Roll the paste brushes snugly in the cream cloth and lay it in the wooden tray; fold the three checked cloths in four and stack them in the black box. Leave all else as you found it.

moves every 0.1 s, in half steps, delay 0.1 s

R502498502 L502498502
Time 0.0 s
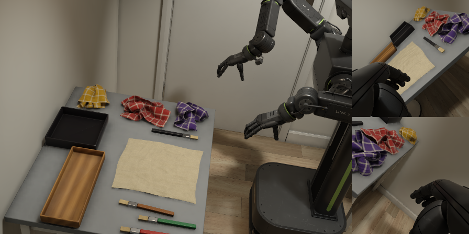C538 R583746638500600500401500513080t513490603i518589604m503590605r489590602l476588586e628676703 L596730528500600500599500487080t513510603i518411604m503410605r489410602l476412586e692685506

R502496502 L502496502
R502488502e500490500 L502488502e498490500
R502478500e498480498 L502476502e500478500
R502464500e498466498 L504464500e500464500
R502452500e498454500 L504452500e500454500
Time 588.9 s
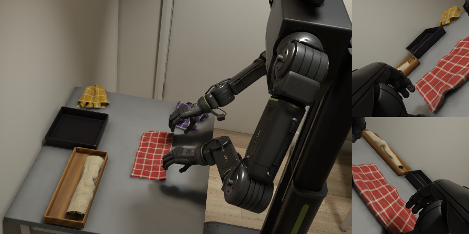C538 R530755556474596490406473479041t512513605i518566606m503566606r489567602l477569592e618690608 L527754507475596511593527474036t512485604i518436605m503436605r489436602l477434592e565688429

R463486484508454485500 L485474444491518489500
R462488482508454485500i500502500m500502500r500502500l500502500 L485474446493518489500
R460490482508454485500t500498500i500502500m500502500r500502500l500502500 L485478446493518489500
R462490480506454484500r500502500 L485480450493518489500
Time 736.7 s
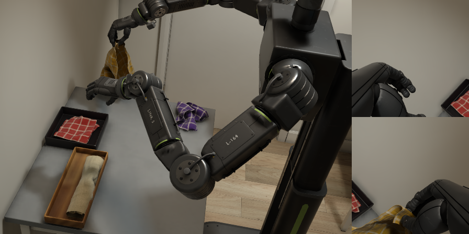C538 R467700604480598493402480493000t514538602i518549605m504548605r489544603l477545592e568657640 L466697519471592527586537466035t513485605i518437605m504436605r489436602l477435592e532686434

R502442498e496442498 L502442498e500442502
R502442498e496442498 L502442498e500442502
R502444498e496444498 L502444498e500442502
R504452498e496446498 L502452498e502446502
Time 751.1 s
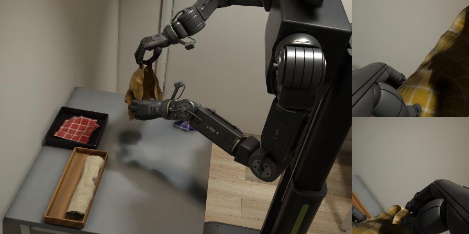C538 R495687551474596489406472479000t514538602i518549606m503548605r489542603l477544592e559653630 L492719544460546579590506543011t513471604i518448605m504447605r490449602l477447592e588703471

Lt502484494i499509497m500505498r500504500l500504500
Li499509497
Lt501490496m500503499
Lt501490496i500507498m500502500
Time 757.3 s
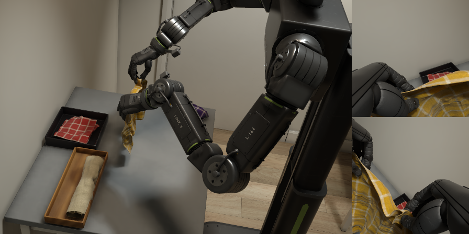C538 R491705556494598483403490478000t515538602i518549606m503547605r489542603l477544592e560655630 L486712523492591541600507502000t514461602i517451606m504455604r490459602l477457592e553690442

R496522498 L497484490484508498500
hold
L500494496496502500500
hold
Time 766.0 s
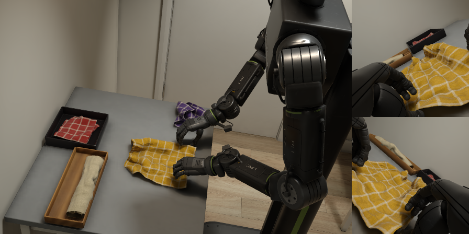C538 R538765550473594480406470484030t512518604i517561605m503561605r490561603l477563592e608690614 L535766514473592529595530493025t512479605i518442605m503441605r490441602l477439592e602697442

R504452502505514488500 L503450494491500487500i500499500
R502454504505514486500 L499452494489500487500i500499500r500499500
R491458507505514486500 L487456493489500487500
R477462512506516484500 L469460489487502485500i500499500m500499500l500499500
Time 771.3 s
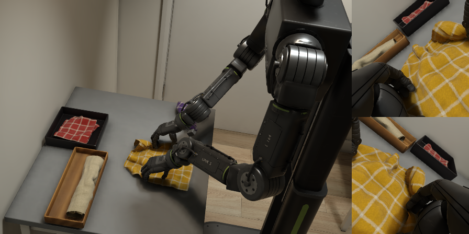C538 R517771548496599490401498513040t513513604i518565605m503566605r490566603l477567592e588696600 L512771513499599511599503487040t513487605i518435606m503434606r489434602l477432592e578700448

R500506498 L502506500
R502506498 L502506500
R502506498 L502506500
R502506500 L502506500
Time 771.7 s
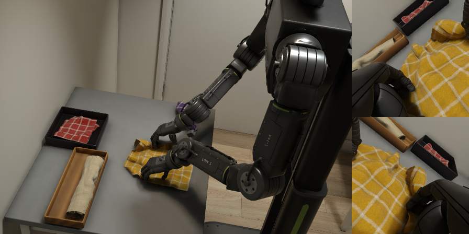C538 R517772548496599490401497513040t513513604i518565605m503565605r490566603l477567592e588696600 L512772513499599511599503487040t512487605i518435606m503435605r489434602l477432592e578700449

hold
R502506500500500500500t500502500i500499500r500496500l500496500 Lt500497500i500502500m500501500r500505500l500505500
R502504500t501510499i500495499m500498500r500495500l500495500 L500504500t501488498i500506499m500503499r500506500l500506500
Rt501518497i500491499m500496500 Lt502481496i499510498m500505499
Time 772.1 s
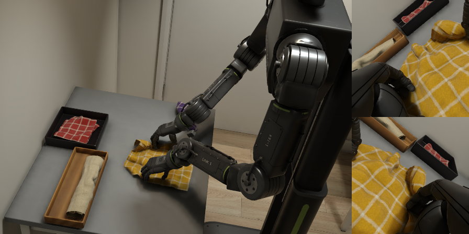C538 R517772548496599490401497513039t512513604i518565605m503566605r490565603l477567592e588696600 L512772513499599511599503487039t512487604i518435606m503434605r489435602l477434592e578700449

Rt502522495i500490498m500494499r500497500l500497500 Lt502479495i499511498m500506499r500504500l499503500
Rt501516495i500491498m500493499r500496500l500496500 Lt501485496i500509498m500507499r500504500l499504500
Rt501508498i500494499m500494500r500495500l500495500 Lt500494499i500505499m500506500r500504500l500505500
Rt500499502i500498501r500495500l500495500 L504502500t499502502i500501501r500505500l500505500
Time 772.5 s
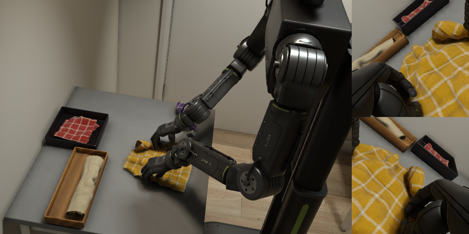C538 R517772548496599490401497513010t514534600i517554603m503560603r490559602l477561592e588696600 L512772513499599511599503487009t514466600i517447603m503441604r489442602l477440592e578700449

R504504500t499494503i500501501r500496500l500496500 L504504500t499506503i500499501m500502501r500505500l500504500
Rt499494503i500501501m500499501r500496500l500496500 Lt499506502i500499501r500504500l500504500
R502504500t499495502r500496500l500496500 Lt499505502m500501501r500503500l500504500
Rt499496501 Lt500504501r500502500
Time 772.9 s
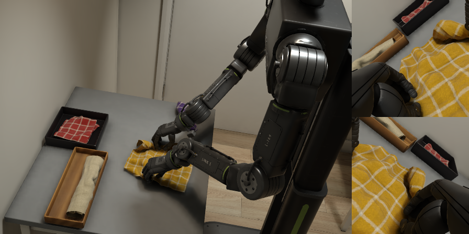C538 R517772548496599490401497513011t514531602i518553604m503557603r490554602l476555592e588696599 L512772513498599511599503487010t513469602i517448604m503445604r489447602l477445592e578700449

Ri500501501m500499502 Lt500504501i500499500
Rt500497501 Li500499501m500499501l500499500
Rt500495501i500502500m500501501r500503500l500503500 Lt500505501i500497501m500498501r500497500l500496500
Rt500494501i500504500m500503501r500506500l500506500 Lt500507501i500496500m500497501r500494500l500493500
Rt500494501r500507500l500507500 Li500496500r500493500l500493500
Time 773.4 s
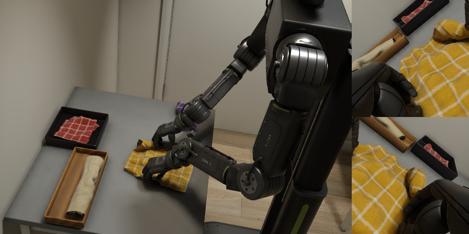C538 R517772548496599490401497513015t513527604i517554605m503555604r490553602l476554592e588696599 L512772513498599511599503487015t513473603i517445605m503445604r489448602l477445592e578700449

Rt499493501 Lt499507501m500496501l500496500
Rt499493501m500503502r500502500 Lt499507502m500496502
Rt500499500m500502501r500496500l500496500 Lt499503501m500498501r500503500l500504500
Rt500507499i500496500m500500501r500494500l500494500 Lt500494499i500504499m500500501r500505500l500505500
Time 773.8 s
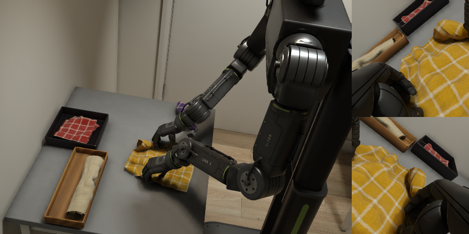C538 R517772548496599490401497513020t513524604i518557605m503556604r490558602l476560592e588696599 L512772513499599511599503487020t513476604i517442605m503444604r489442602l477440592e578700449

Rt501514496i500493498m500498500 Lt501486496i500508498m500503499
Rt502519493i500490497m500497499 Lt502482494i500510497m500504499
Rt501515495m500497500r500498500 Li500507498m500504499r500502500l500502500
Rt501508497m500497500l501499500 Li500504499m500503500r500502500l500502500
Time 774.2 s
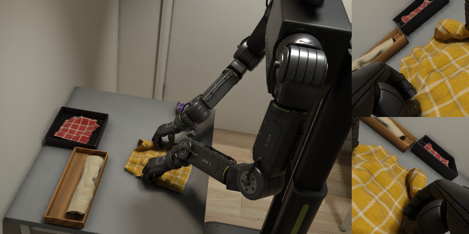C538 R517772548496599490401497513000t514539599i518549603m504554603r490553602l476554592e588696599 L512772513498599511599503487001t514462600i517450603m503447603r490447602l477445592e578700449

Rt500504499i500497499r500498500l501498500 Lt500495498i500504499m500503500r500502500l500502500
Rt500505498i500496499m500496500r500498500l500498500 Lt500495498l500502500
Rr500498500l500498500 L504504500t500494498i500505499m500502500r500502501l500502500
Ri499495499r500498500 Li500506499m500502500l500502500
Rt500506498m500497500l500499500 Lt500493498
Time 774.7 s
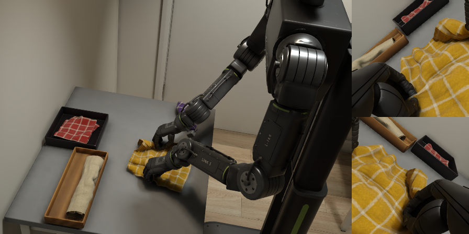C538 R517772548496599490401497513000t514541600i518548603m503552603r490550602l477552592e588696599 L512772513498599510599503487000t514461600i518450604m503450603r490450602l477448592e578700449

R504506500m500496500r500498500l500499500 Li499507498m500502500r500501500l500502500
Rt501507498i500495499l500498500 Lt501492497m500503500r500502500
Rt501507497r500498500 Li499508498l500502500
R504504500i500494498m500496500 Lt501492496
Rt501508496i500493497m500495499r500498500l500499500 Lt501491496i500509497
Rl500499500 Lm500503500r500501500l500501500
hold
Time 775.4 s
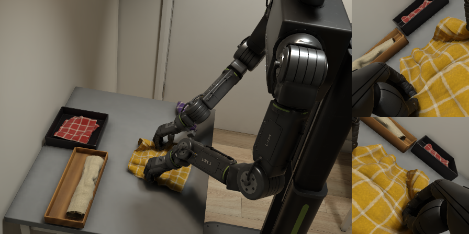C538 R517772548496599490401497513000t514541600i518548604m503551604r489548603l477549592e588696599 L512772513498599511599503487000t514461601i517450605m503452603r490453602l477451592e578700449

Li500509497
Lt501490496l500501500
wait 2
Li499510497r500501500
Lt501490495m500503499
Ll500501500
R504502500 L504502498t501489495
R504494500 L506494497
R504486502500500498500 L506486497500500498500
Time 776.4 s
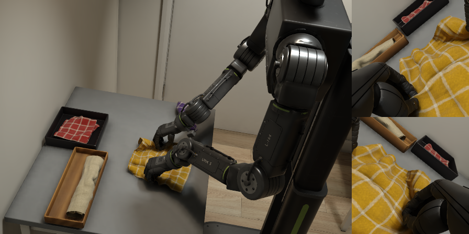C538 R517772548496599490401497513000t514541600i518548604m503550604r489547603l477548592e588696599 L512772513498599511599503487000t514461601i517450605m503452604r490455602l477454592e578700449

R502476502498500498500r500499500l500499500 L506476497i500511496m501504499
R502468502498500498500i499493498 L504468496500500498500r500501500
R502462502 L502462496
R502458502500500498500 L502458498500500498500
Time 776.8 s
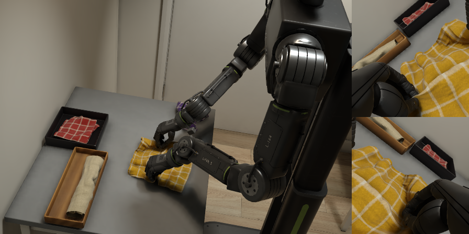C538 R517768548497599490401498513000t514542600i518548604m503548604r490546603l477548592e589696601 L513769512499599511599502487000t514461601i518450605m504453604r490455602l477454592e578699447

R500454500t501508497i499492497m501497500 L500454498l500501500
R500452502500500498500 L500452498500500498500
R500450502r500499500l500499500 L500450498
R500448502t501509496i500491497m500496499 L500448498500500498500
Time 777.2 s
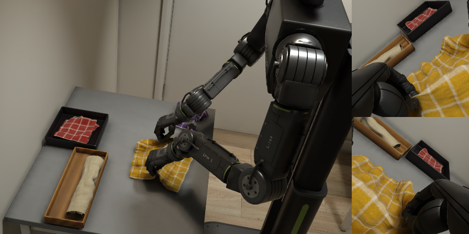C538 R517761548498599490401499513000t513542600i517548604m504548605r490546603l477547592e589694604 L513761512500599511599501487000t514461601i519450605m504453604r490456602l477454592e578699444

R500448502500500498500r500498500l500499500e490488523 L498448498
R500448504m500496498 L496448500e485494484
R495450506t501509496l500499500 L496450502
R491452507i498491496 L492450503
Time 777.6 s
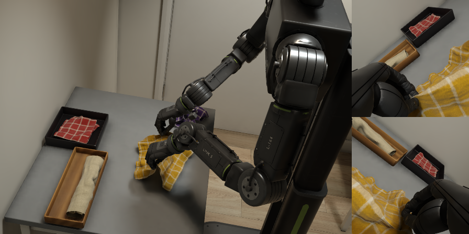C538 R517753549499599490401500513000t513543601i519547605m503548605r490544603l477546592e588692607 L512753512501599511599500487000t514461601i519450605m504453604r490456602l477455592e577698442

R487452509m500495498 L487452505
R485452511 L483452508
R479452514t502509495 L479452510
R476452516i500490496 L477452514
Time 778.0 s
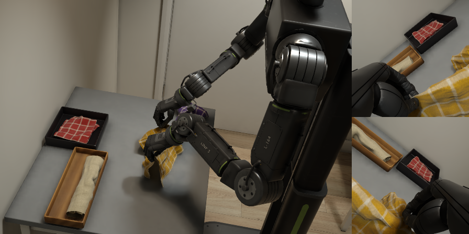C538 R515746550499599490401500513000t513543601i517548605m503548605r490544603l477546592e586691610 L510746513501599511599500487000t514461601i519450605m504453604r490456602l477455592e575697441

R474452518 L472452515
R476460516 L477460514
R485474511
L494486503
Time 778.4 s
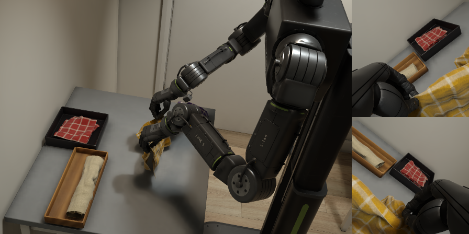C538 R511739553499599490401500513000t513543600i518548605m503548605r490544603l477546592e583688612 L506739515501599511599500487000t514461601i519450605m504453604r490456602l477455592e571697443

hold
hold
hold
hold
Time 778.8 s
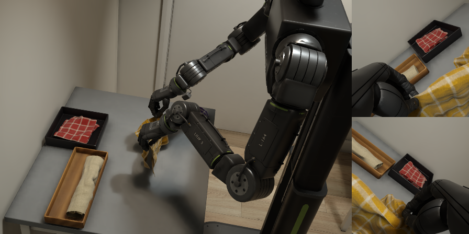C538 R510738553499599490401500513000t513543600i518548605m503548605r490544603l477546592e583688613 L505738515501599511599500487000t514461601i519450605m504453604r490456602l477455592e570697444

hold
hold
R502498498
hold
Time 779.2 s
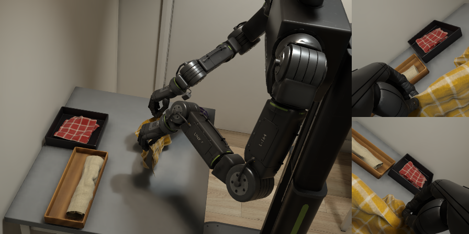C538 R510738553499599490401500513000t513543600i518548605m503548605r490544603l477546592e583688613 L505738515501599511599500487000t514461601i519450605m504453604r490456602l477455592e570697444

hold
hold
hold
hold
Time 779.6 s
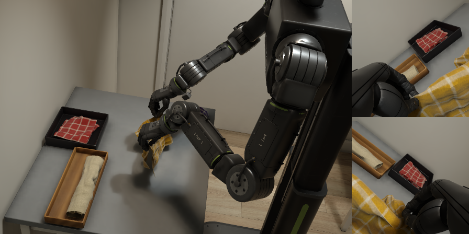C538 R510738553499599490401500513000t513543600i518548605m503548605r490544603l477546592e583688613 L505738515501599511599500487000t514461601i519450605m504453604r490456602l477455592e570697444

hold
hold
hold
hold
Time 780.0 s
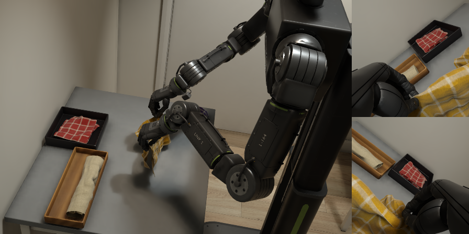C538 R510738553499599490401500513000t513543600i518548605m503548605r490544603l477546592e583688613 L505738515501599511599500487000t514461601i519450605m504453604r490456602l477455592e570697444

hold
hold
hold
R502498502 L502498498
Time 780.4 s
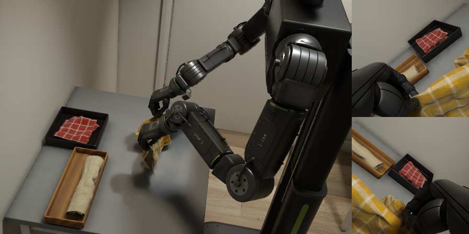C538 R510738553499599490401500513000t513543600i518548605m503548605r490544603l477546592e583688613 L505738515501599511599500487000t514461601i519450605m504453604r490456602l477455592e570697444

R502498504 L502498496
L501498494
R502500504 L501500494
R502500504 L501500494
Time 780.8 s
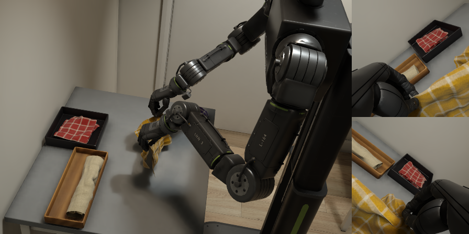C538 R510738554499599490401500513000t513543600i518548605m503548605r490544603l477546592e583688613 L505738515501599511599500487000t514461601i519450605m504452604r490456602l477455592e570697443

R503500506 L501500494
R503498506m501496498 L501498494
L501498494
Rt501509496
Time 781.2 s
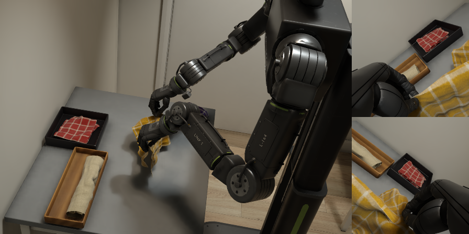C538 R510738554499599490401500513000t514543600i518548605m503547605r490544603l477546592e583687614 L505738514501599511599500487000t514461601i519451605m504453604r490456602l477455592e570697443

R502500502 L502500496
hold
hold
Rr500499500l500499500
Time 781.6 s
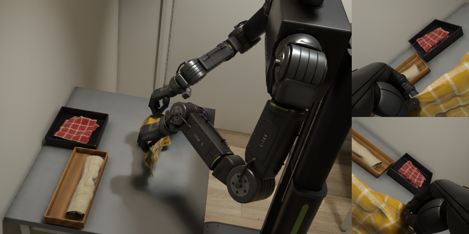C538 R510738555499599490401500513000t514544600i518548605m503547605r490544603l477546592e583687614 L505738514501599511599500487000t514461601i519451605m504453604r490456602l477455592e570697443

hold
hold
hold
hold
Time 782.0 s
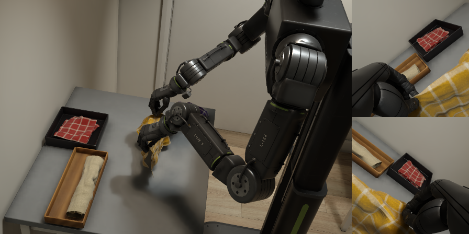C538 R510738555499599490401500513000t514544600i518548605m503547605r490543603l476545592e583687614 L505738514501599511599500487000t514461601i519451605m504453604r490456602l477455592e570697443

hold
hold
hold
hold
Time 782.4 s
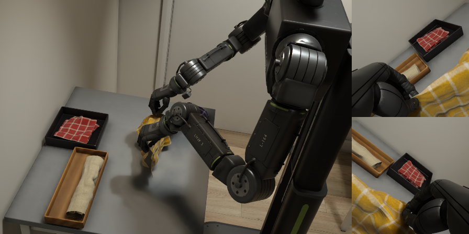C538 R510738555499599490401500513000t514544600i518548605m503547605r490543602l476545592e583687614 L505738514501599511599500487000t514461601i519451605m504453604r490456602l477455592e570697443

hold
hold
hold
hold
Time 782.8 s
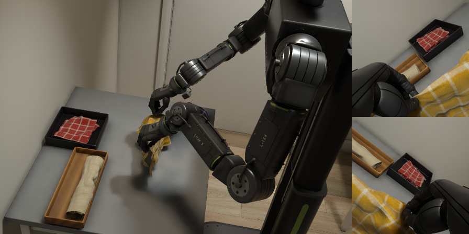C538 R510738555499599490401500513000t514544600i518548605m503547605r490543602l476545592e583687614 L505738514501599511599500487000t514461601i519451605m504453604r490456602l477455592e570697443

hold
hold
hold
hold
R474498501 L474498503
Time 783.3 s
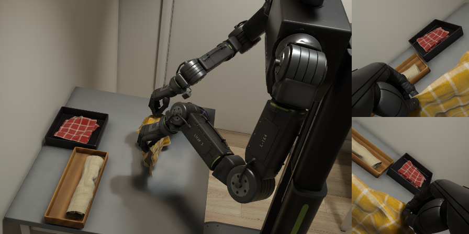C538 R510738555499599490401500513000t514544600i518548605m503547605r490543602l476545592e583687614 L505738514501599511599500487000t514461601i519451605m504453604r490456602l477455592e570697443

R445498505 L447498507
R427498505e449492485 L427498511
R425500507 L427500511
R435500506500498502500 L435500510500502500500
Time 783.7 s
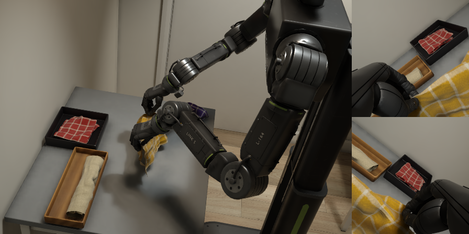C538 R502738555499599490401500513000t514544600i518548605m503547605r490543602l476545592e579687612 L497738515501599511599500487000t514461601i519451605m504453604r490456602l477455592e566696445

R447500505 L449500509
R461506504 L463506506
R472512503 L472512503500500500500e475494512
R482522502 L482522502
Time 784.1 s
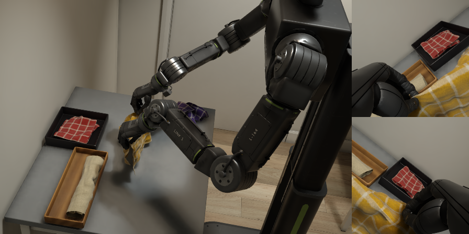C538 R494739556499599490401500512000t514544600i518548605m503547605r490543602l476545592e573686610 L489739516502599511599500487000t514461601i519451605m504453604r490456602l477455592e560695449

R488528501 L488528501500500502500
R498530500501500506500 L498532500501500508500
R510530499501500514500 L510530499501500514500
R522528496502500520500 L522528496502500518500
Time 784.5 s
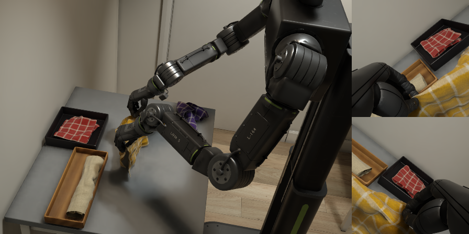C538 R491743556497599490401498512000t514544600i518548605m503547605r490543602l476545592e572687608 L486743516500599511599502487000t514461601i519451605m504453604r490456602l477455592e558695450

R533528495502500522500 L531526495502500520500
R539528494504500520500 L539526494504500520500
R545528494502500520500 L543528494504500520500
R547528495502500520500 L549528493504500520500
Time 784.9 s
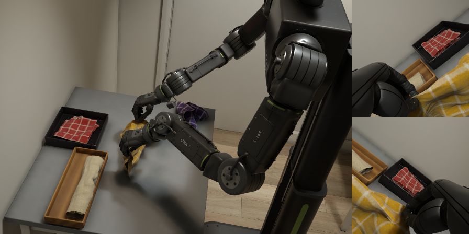C538 R496748556486599491402487512000t514544600i518548605m503547605r490543602l476545592e578690607 L491748516489599512598512487000t514461601i519451605m504453604r490456602l477455592e565697449

R551528493502500518500e553516495 L551528493502500520500t501488495
R551530493502500518500e549514493 L551530493502500518500
R549530493502500516500 L549530495502500516500
R547532495503500514500 L547532495503500514500i498511496
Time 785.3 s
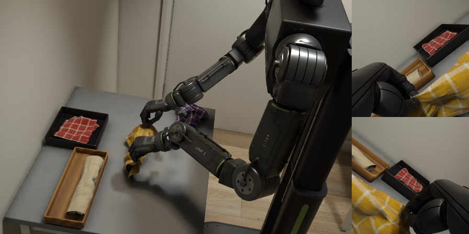C538 R503752555476597492403477512000t514544600i518548605m503547605r490543602l476545592e587693607 L498752515479597513597523487000t514460602i519450605m504452604r490456602l477455592e574699448

R545534494503500514500 L545534494501500514500m500505498r500501500
R543534494503500514500 L543534492501500514500
R543534494503500514500 L541532492503500514500e544504504
R541532494501500514500 L539532494503500514500t501488494
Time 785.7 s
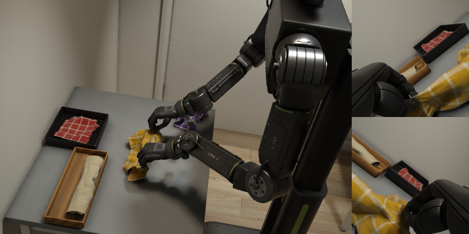C538 R509757554468595493406469512000t514544600i518548605m503547605r490543602l476545592e594695604 L504757514472595514595530487000t514460602i517450605m504453604r490457602l477455592e583700448

R539530494501500514500 L539530494503500514500
R537528496501500512500 L537528496501500512500
R535526495501500510500 L537526496501500510500
R535524495501500508500 L535524495501500508500
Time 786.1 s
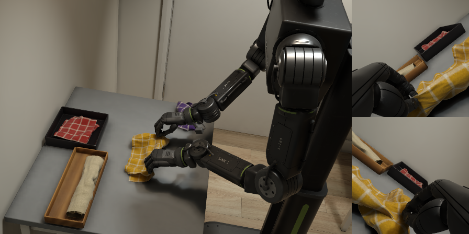C538 R515762554462592494408462512000t514544600i518548605m503547605r490543602l476545592e600696602 L510762513465592515592537488000t514460602i517450605m504453604r490457602l477455592e590701449

R533522495501502506500 L533522495501500508500
R533522495501500506500 L533522493
R533520495501500506500 L531520495501500506500
R530520497501500506500 L531520495501500506500
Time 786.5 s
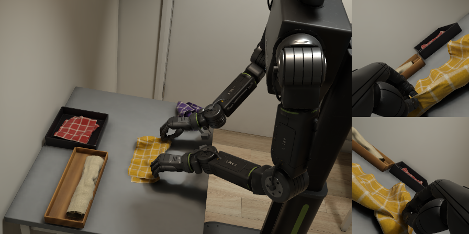C538 R520766553458591495410459512000t514544600i518548605m503547605r490543602l476545592e604697599 L515766513461591516591541488000t514460602i517450605m504453604r490457602l477455592e594701451

R528518497501500506500 L528518497501500506500
R520512498
L512506499
L504502498
